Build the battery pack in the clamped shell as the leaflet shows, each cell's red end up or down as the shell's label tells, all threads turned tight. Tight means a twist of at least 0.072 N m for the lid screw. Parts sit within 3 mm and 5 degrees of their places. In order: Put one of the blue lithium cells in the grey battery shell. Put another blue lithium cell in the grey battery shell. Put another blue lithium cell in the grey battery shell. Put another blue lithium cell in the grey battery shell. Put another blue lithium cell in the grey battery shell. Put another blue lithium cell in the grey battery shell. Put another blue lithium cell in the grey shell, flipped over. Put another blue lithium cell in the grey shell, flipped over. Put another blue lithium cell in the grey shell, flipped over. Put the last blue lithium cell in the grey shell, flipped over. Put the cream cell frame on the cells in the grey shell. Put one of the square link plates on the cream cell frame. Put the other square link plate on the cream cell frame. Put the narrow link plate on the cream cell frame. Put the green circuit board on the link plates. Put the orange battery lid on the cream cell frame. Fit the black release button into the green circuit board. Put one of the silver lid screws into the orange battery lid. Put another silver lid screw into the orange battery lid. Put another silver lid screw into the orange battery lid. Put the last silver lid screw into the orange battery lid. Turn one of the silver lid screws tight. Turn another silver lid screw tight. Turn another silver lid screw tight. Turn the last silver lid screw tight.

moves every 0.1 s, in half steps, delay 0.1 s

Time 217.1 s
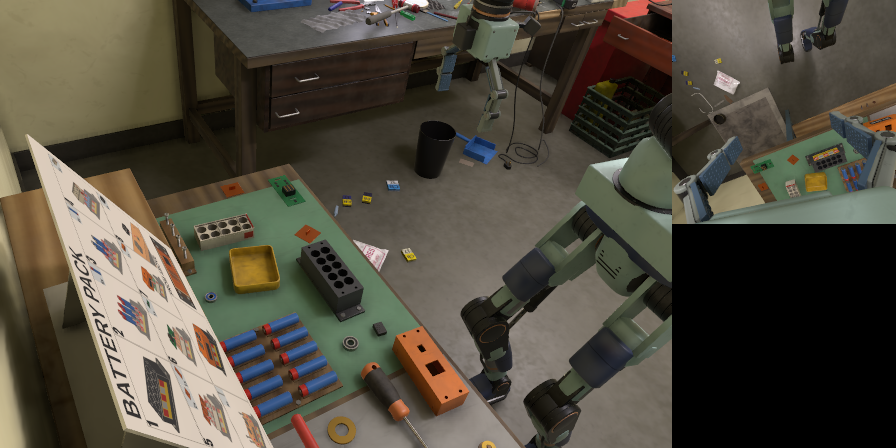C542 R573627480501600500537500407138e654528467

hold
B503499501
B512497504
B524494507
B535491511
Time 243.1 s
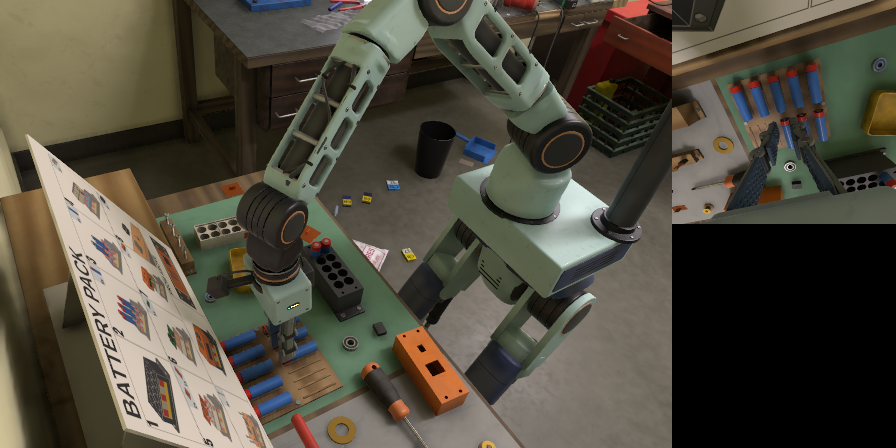C542 R497682382508600505449500586020e534558433

R500518500
R498528501
R498534501
R500530500
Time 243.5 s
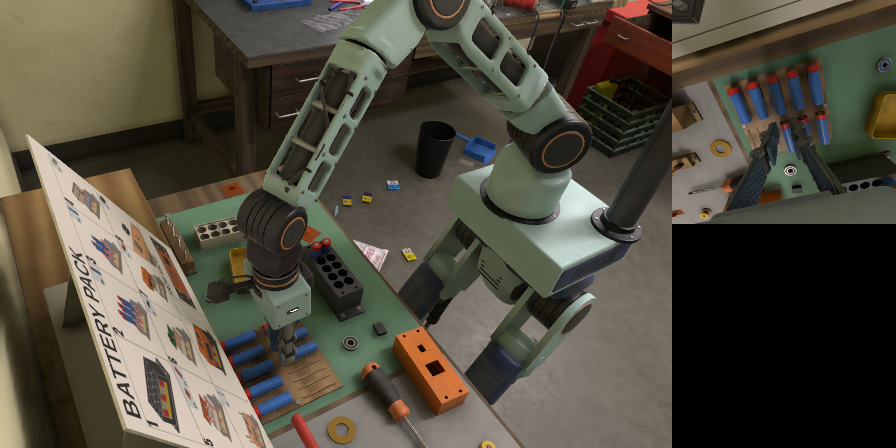C542 R497686382508600505449500586020e532561432

R500522500
R500510500
hold
hold
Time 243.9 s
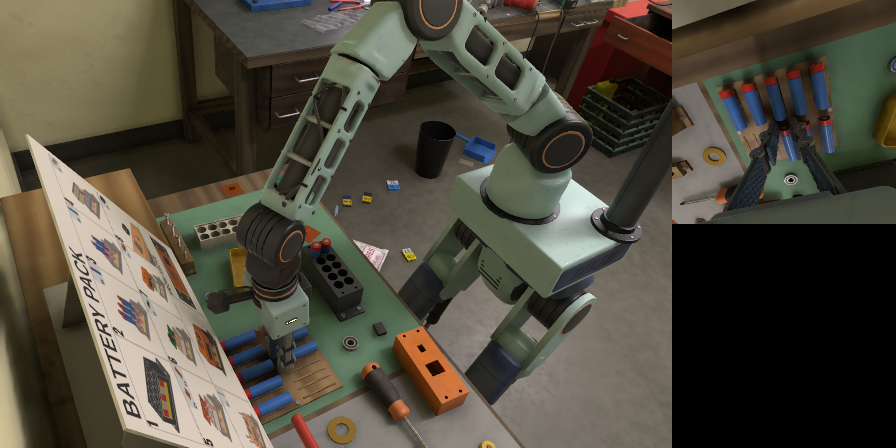C542 R497690382508600505449500586020e531562431

R500500500501500502489
hold
hold
hold
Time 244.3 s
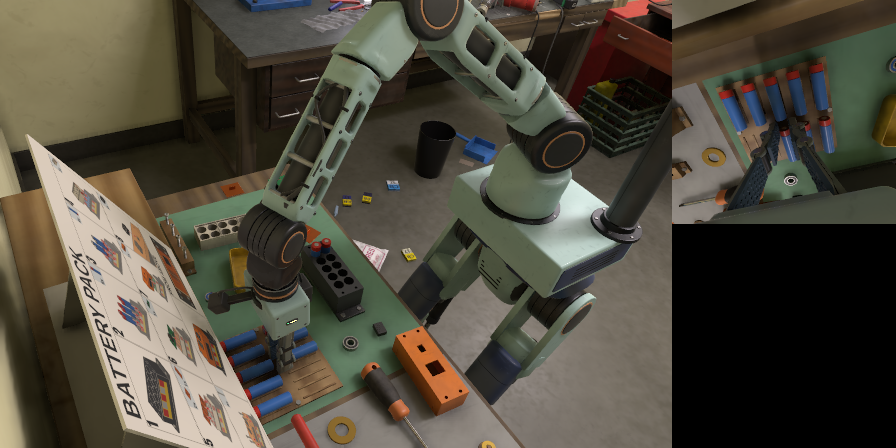C542 R497690382507600505449499586017e531562430

hold
hold
R500488500
R501474502498502501500
R504464510502510511500
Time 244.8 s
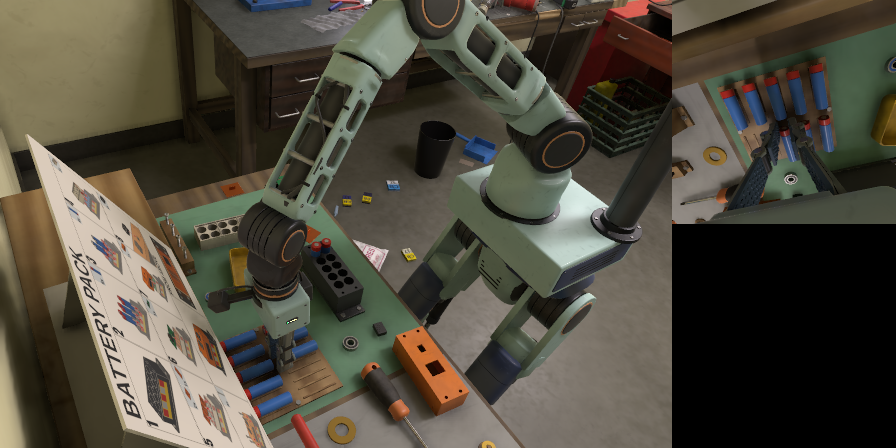C542 R497687382507600504449500586017e533560431

R510462520507518522500
R515462531512526537500
R520466542515534550500
R524468544517540556500
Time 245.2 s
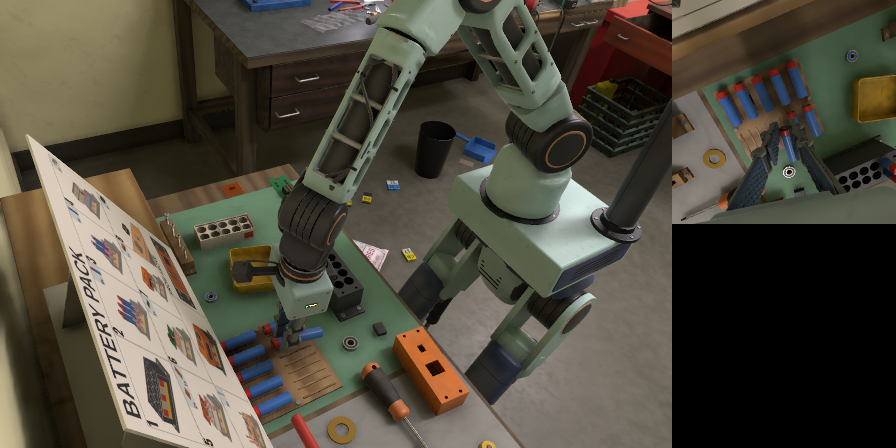C542 R500680389483598512468483593017e549546425

R525466546517542556500
R523466547517542556500
R522466550518542557500
R521466548518542557500
